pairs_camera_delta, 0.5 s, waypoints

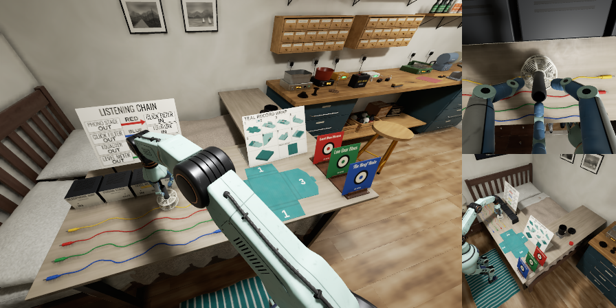R -306 151 737, 1 75 66, 95 19 -23, 49, tips 0 -35 146, 27 16 147, -27 15 146. Base. Camera 719, 0 -75 -66

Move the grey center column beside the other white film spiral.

position x=+0 y=+0 z=+0 grip=-18 thumb thumb_x=+0 thumb_y=+10 thumb_z=+0 index index_x=-7 index_y=-4 index_z=-1 middle middle_x=+7 middle_y=-4 middle_z=-1
